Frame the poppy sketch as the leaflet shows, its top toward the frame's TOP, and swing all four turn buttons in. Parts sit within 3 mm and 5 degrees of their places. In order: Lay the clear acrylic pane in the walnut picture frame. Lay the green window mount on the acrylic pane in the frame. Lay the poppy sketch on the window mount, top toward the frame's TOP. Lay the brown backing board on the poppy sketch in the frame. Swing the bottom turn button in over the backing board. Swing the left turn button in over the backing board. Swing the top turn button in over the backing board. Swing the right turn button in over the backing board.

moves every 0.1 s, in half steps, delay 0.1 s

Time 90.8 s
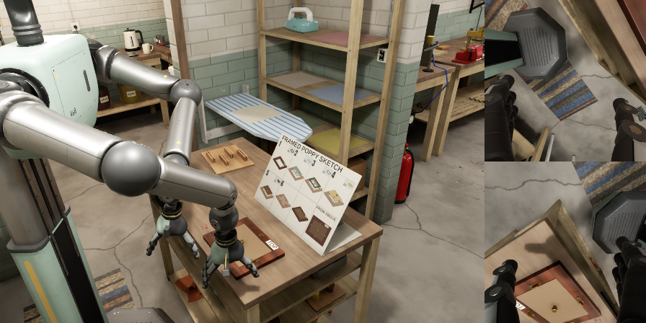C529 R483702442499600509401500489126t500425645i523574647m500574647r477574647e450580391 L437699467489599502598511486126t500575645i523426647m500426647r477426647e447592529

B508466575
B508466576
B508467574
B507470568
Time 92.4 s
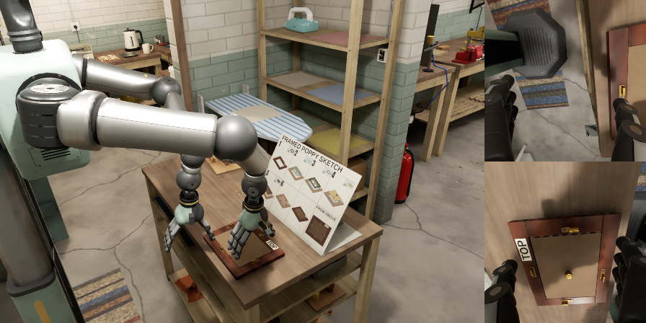C529 R499703474496600508414500449126t500425645i523574647m500574647r477574647e489581414 L447700478489599498595511528126t500575645i523426647m500426647r477426647e430593539

R500540494 L504540501499502498500
R501552491 L504550501
R500552494 L504546501
R499540498 L503530503
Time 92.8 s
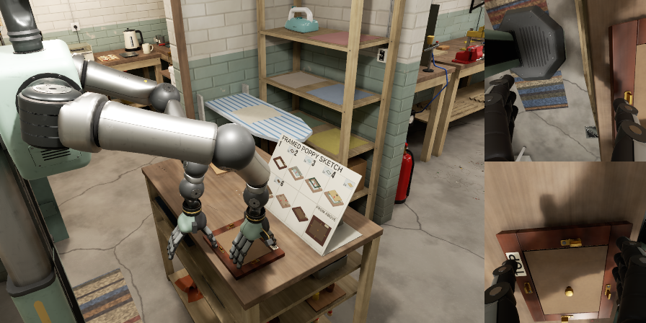C529 R500713472495600508414500449126t500425645i523574647m500574647r477574647e487587416 L448710478490599498596510527126t500575645i523426647m500426647r477426647e429598535

R498532501 L509514510500502500500
R495530497 L513502517500508500500
R493530496i500495502 L518500530500524500500
R492530494500500500500i500493503m500498501 L524500543500540500500
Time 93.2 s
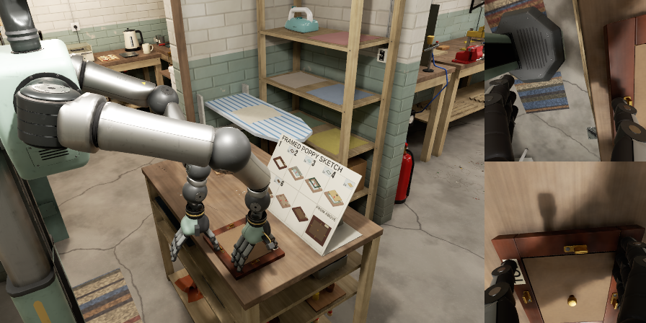C529 R500715473496600507414500449126t500423644i523579644m500576646r477574647e486589419 L450711481489599498598511518126t500572646i523426647m500426647r477426647e429598535

Rm500497501 L530500551500554500500t500505498
Rt500502501i500492504 L535502552500564500500t500508497e504488507
Ri500491504 L539502545500568500500t500509497e497502505
R492528494t500503502i500490505 L543502537500566500500t500512496e499506496
